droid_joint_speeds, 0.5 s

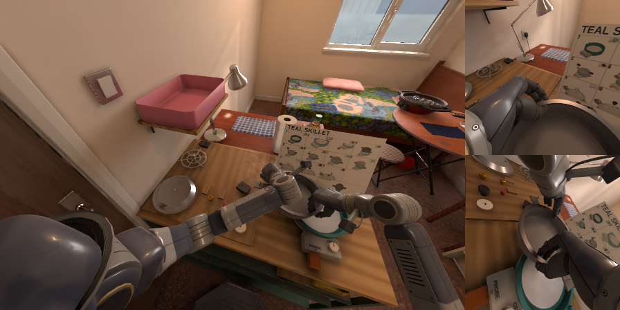R joints 65 41 -71 107 58 -81 -22, 452 -183 134, -1 0 -100, 69 73 0, 2, tips 15 37 124, 24 54 125, 6 54 125, -10 43 56, -22 42 51. L joints -15 37 -39 78 -25 -86 109, 585 -36 133, 47 -31 -83, -64 -76 -8, 1, tips 15 -42 124, 24 -61 125, 6 -53 125, -10 -43 56, -22 -41 51. Torso joints 610. Base. Camera 113 27 676, 69 21 -69, 30 -96 0

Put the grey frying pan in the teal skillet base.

[-0.03, 0.01, 0.00, 0.01, -0.02, 0.00, 0.03, 1.00, 0.000, 0.000, 0.000, 0.000, 0.000, 0.000, 0.000, 0.000, 0.000, 0.000, 0.000, 0.000, 0.000, 0.000, 0.000, 0.02, -0.02, 0.00, 0.02, 0.00, 0.01, -0.01, 1.00, 0.000, 0.000, 0.000, 0.000, 0.000, 0.000, 0.000, 0.000, 0.000, 0.000, 0.000, 0.000, 0.000, 0.000, 0.000, 0.000, 0.002, -0.209, 0.007]
